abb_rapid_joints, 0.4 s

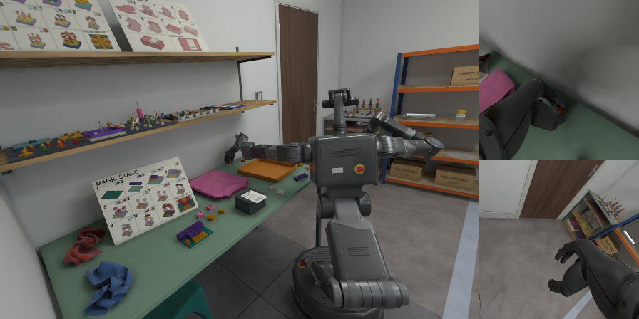R joints 66 69 -28 130 68 -96 47, 450 -301 133, 0 0 -100, 100 0 0, 44, tips 15 17 125, 24 76 125, 6 76 125, -10 40 66, -21 39 60. L joints 91 54 -73 48 41 -89 108, 593 652 21, 21 8 -97, 36 -93 0, 8, tips 15 -34 124, 24 -55 125, 6 -58 125, -10 -41 64, -21 -39 57. Torso joints 153. Base. Camera -1098 400 648, 94 10 -34, 7 -99 -9
T_ROB_R: MoveAbsJ [65.8,68.7,-27.7,130.4,68.0,-95.9,47.4], vmax, fine, tool0;
T_ROB_R: g_MoveTo 44.0;
T_ROB_R: Set_thumb [15.1,17.1,124.5];
T_ROB_R: Set_index [23.7,76.2,125.3];
T_ROB_R: Set_middle [5.8,76.1,125.1];
T_ROB_R: Set_ring [-9.9,40.0,66.0];
T_ROB_R: Set_little [-21.5,38.6,59.6];
T_ROB_L: MoveAbsJ [90.8,53.7,-72.5,47.7,40.6,-89.3,107.7], vmax, fine, tool0;
T_ROB_L: g_MoveTo 7.5;
T_ROB_L: Set_thumb [15.3,-33.7,124.1];
T_ROB_L: Set_index [24.1,-54.7,125.4];
T_ROB_L: Set_middle [6.2,-57.8,125.5];
T_ROB_L: Set_ring [-9.9,-40.6,64.1];
T_ROB_L: Set_little [-21.0,-39.4,57.3];
Set_torso [152.9];
Set_base [0.0,0.0,0.0];

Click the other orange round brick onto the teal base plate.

T_ROB_R: MoveAbsJ [65.7,68.8,-27.7,130.4,68.0,-95.8,47.5], vmax, fine, tool0;
T_ROB_R: g_MoveTo 43.9;
T_ROB_R: Set_thumb [15.0,17.3,124.5];
T_ROB_R: Set_index [23.2,75.9,125.3];
T_ROB_R: Set_middle [5.8,75.8,125.1];
T_ROB_R: Set_ring [-10.0,40.0,66.0];
T_ROB_R: Set_little [-21.0,39.1,59.3];
T_ROB_L: MoveAbsJ [93.4,56.1,-74.6,51.1,42.3,-90.1,105.8], vmax, fine, tool0;
T_ROB_L: g_MoveTo 0.0;
T_ROB_L: Set_thumb [16.0,-43.8,121.4];
T_ROB_L: Set_index [23.3,-51.5,124.3];
T_ROB_L: Set_middle [6.0,-52.1,123.3];
T_ROB_L: Set_ring [-9.9,-40.5,59.8];
T_ROB_L: Set_little [-20.7,-39.4,53.8];
Set_base [0.1,0.0,0.0];
